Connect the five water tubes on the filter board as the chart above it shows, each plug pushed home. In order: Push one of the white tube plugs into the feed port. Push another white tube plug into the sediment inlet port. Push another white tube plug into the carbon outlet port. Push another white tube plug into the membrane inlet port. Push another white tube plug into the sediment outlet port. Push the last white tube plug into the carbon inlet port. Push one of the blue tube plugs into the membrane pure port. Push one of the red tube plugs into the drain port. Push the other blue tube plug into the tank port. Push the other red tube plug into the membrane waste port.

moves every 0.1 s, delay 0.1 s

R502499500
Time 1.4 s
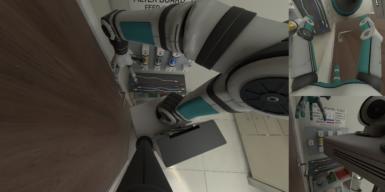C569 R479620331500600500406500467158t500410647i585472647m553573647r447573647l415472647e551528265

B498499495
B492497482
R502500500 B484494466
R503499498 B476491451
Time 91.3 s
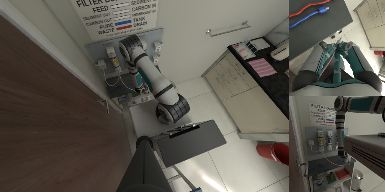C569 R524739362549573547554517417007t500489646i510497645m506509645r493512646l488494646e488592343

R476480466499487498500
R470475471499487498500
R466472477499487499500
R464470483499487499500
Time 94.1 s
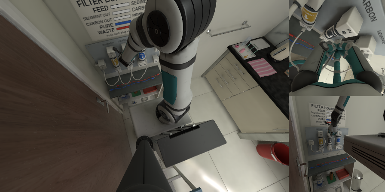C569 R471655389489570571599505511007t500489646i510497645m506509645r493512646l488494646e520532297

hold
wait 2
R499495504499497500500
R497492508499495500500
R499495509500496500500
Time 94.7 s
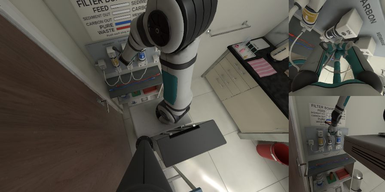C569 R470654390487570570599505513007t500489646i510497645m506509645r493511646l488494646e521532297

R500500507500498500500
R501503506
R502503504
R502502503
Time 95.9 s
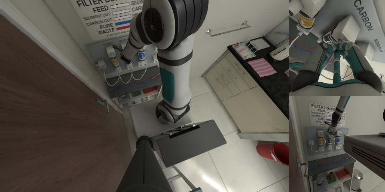C569 R468655397484567572598505517007t500490646i510497645m505509645r492512646l487494646e519533302

R498497509502500501500
R497497511
R497497512
R497497510
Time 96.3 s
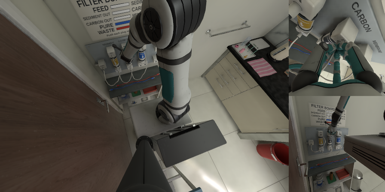C569 R468654399484567573598506517007t500490646i510497645m505509644r491512646l486494647e518534303

R498496509
Rm499496498
R498497507
R500498504t500503498
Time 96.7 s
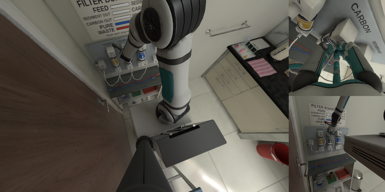C569 R467654399484567573598506517007t500490646i510497645m504508644r490512647l485494647e518534303

R502500500
R503501497
R503501495500500500500
hold
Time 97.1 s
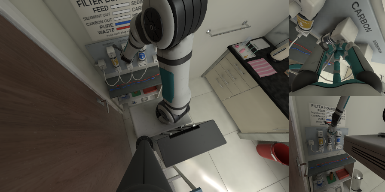C569 R468655397483566573598506517006t500490645i510497645m504508644r492512646l488493646e519534302

hold
R502499497
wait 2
R502499499t500501499i497500498m500498499r503495496l504504497
R501499501501500500500t500493500i505498500m505505501r498501498l497501499
Rt500484501i514495501m510512502r493509500l488499500
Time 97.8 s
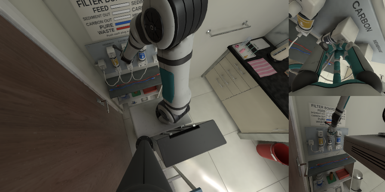C569 R468655397484566573598506517006t500490645i510497645m505508644r493512646l488494646e519534301

Rt500483502i516495502m511514503r491511501l485498501
Rr492510501l485497501
Rm505506501l492498501
Rt500498500r498502500
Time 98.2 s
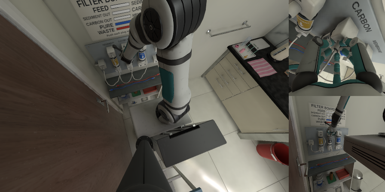C569 R468655398484566574598505517036t500473647i525492647m515520647r485521646l475492646e518534302

R501498499
R501493497l501500500
R501488495
R502485492
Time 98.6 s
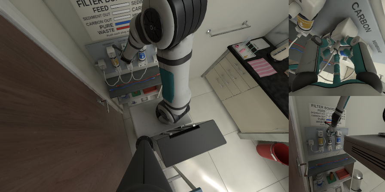C569 R468653397484566574598505517041t500472647i527492647m517523647r483523646l473491647e520533300

R503485490
R505484487
R510483486500501501500
R521486491500505501500
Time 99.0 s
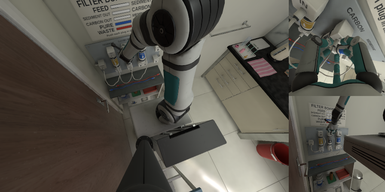C569 R469646392484565574598506517041t500472647i527491647m517523647r483523646l473491646e525530292

R532490497500509501500
R539494502499511501500
R542496505499512500500
R544498508499513500500
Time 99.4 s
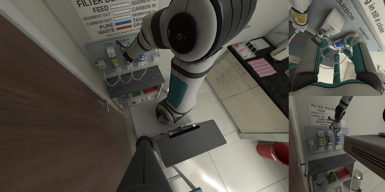C569 R483643392492566575600507504041t500472647i527492647m517523647r483523646l473491646e531528288

R545498509500514501500
R546499509500514501500
R547502509500515501500
R548508507500516501500
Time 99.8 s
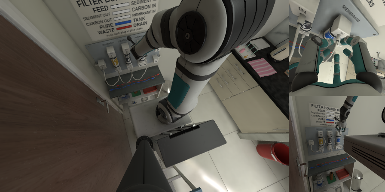C569 R502642396506566575598509484041t500472647i527492647m517523647r483523646l473491646e533528288

R547515505500516501500
R544523501500516501500
R540531497500517502500
R534538493500516502500
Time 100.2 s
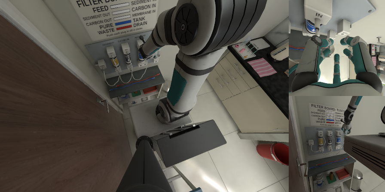C569 R520649398520567571593511464041t500472647i527492647m517523647r483523646l473491646e532529293

R528543490500515502500
R522546487500514502500
R518548485500513501500
R515550484501511501500
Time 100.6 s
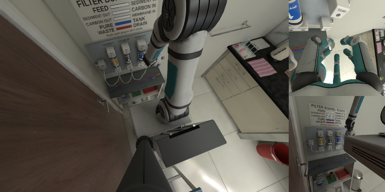C569 R534670393535568564580514442041t500472647i527492647m517523647r483523646l473491646e526537314

R512550483501510502500
R509550482501510502500
R507550481501510502500
R505551481501509501500
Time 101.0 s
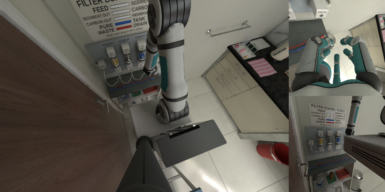C569 R538689387542568560571516431041t500472647i527492647m517523647r483523646l473491646e520547328

R504551482500509501500
R503551484500510502500
R501551485501510502500
R498552487501510502500
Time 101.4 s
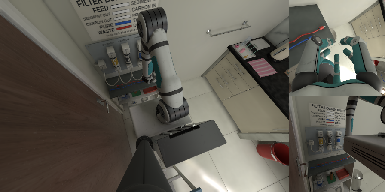C569 R540715379550569553558518421041t500472647i527492647m517523647r483523646l473491646e508573346

R494551489501511502500
R487548496501513502500
R480542504501513502500
R471527515500511502500
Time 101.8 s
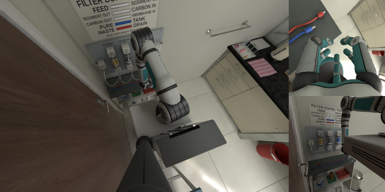C569 R537734375556569546545521413041t500472647i527492647m517523647r483523646l473491646e500589350

R466511524500509502500
R464500528500508502500
R466495528499507501500
R469493527499506501500
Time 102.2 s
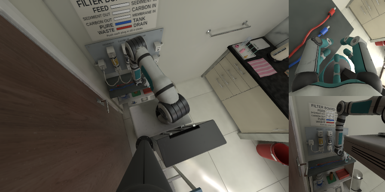C569 R523742384561570537531522407041t500472647i527492647m517523647r483523646l473491646e493597348

R474494523500505501500
R483496515
R492497507500501500500
R498498502500501500500
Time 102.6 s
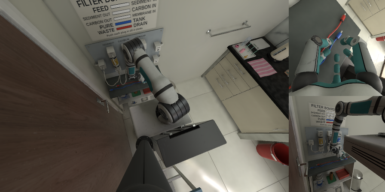C569 R511740394563571532524522405041t500472647i527492647m517523647r483523646l473491646e490599347

hold
hold
hold
hold
R510501503t500504500i495501500m498497500r502498500l503501500
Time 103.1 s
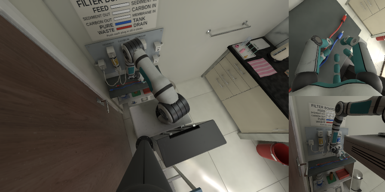C569 R511740394563571532524522405041t500472647i527492647m517523647r483523646l473491646e490599347

R518502507t500506500i494501500m497496500r503497500l504502500
R522503508m497496500r503496500l504502500
R521504507500501500500t500501500i498501499m499499500r500499500l501500500
R518506506t500505497i493503496m496494497r504495497l507502497
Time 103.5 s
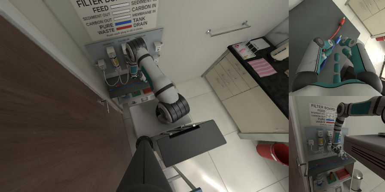C569 R518741397563571532523521405032t500477647i522492647m514519647r486520646l477493647e494600349

R515507505t500501500i500501500m499499500r501498500l501500500
R511508504
R508509502t500498501
R505509501
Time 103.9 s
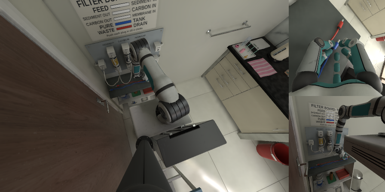C569 R524745399564571531523521405028t500478647i521494647m513518646r487518646l478493646e498604352

R504509501i500499500
R503508501
R502506500
R502503499
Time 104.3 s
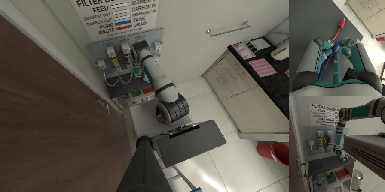C569 R524749400564571531523522405029t500477646i521493647m513518647r487518646l479493646e499607353

hold
hold
Rl498501501
Rt500503500i497501500m498497500r502498500l501502501
R503502499499500501500t500506500i493503500m496494500r504495500l504503501
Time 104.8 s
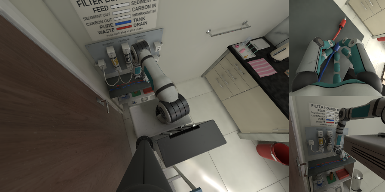C569 R524749400563571532523522405029t500477646i521493647m513518647r487518646l480492646e499607353

R503503499t500510500i490503500m494492500r506492500l507504501
R503503499499500501500t500505500i495502500m497496500r503496500l504503500
R503503499499500502500t500505500i495502499m497496499r500500499l500501499
R503503499499501502500t500503498i495502497m497496497r502495497l505504497
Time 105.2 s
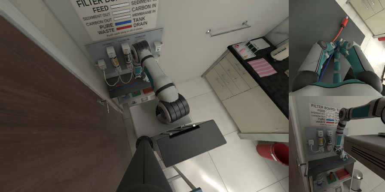C569 R524750400562572531523522405014t500486647i514495647m509512647r491514647l486493647e500607354

R503502499499501501500t500505497i491503495m495493495r505491496l508505496
hold
R502501499499500500500i494502497m497495497
hold
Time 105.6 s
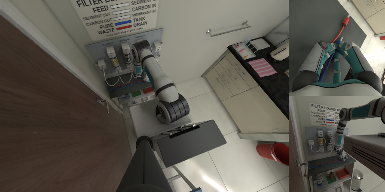C569 R525751400560574530522521405008t500488645i510496645m506509645r493512646l489494646e501607354

R502494498
R502484498r503494496
R501478493501497500500
R500480482502493501500
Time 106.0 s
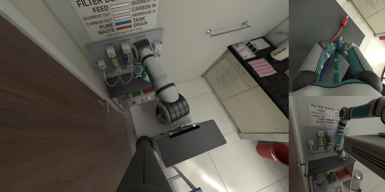C569 R525748400560574530522521405008t500488645i510496645m506508645r493512646l489494646e501604354

R500486473503489501500t500500502i501500502m501501502r498500501l498502501
R500490467504487502500t500503499i495502497m498496498r503493496l505505497
R500494464504485502500l506505496
R500496462504484503500t500505497i492503495m496494496r505491495l508505495
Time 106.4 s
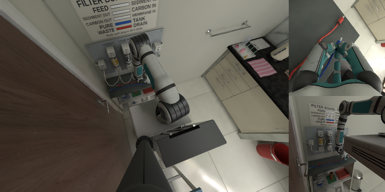C569 R524741388552573544538526411009t500488646i510496646m506509645r492513646l489494646e497593349

R500496465504483503500i493503497m497495497l507505496
R499494472504482504500r504492496
R499492481504482505500
R499490492504482505500t500499501i502500501m502501502r498500500l498502501
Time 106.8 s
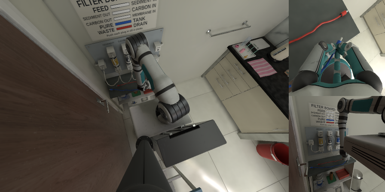C569 R523739375534573560558534426008t500488646i509497646m505508645r493512646l489494646e496592349

R498487503504482505500t500503499i495502497m498496498r503494497l505504497
R497484514503482505500t500504498i493503496m497495497r504492496l507505496
R497482523503482506500t500505497
R498480530503481506500m497495497
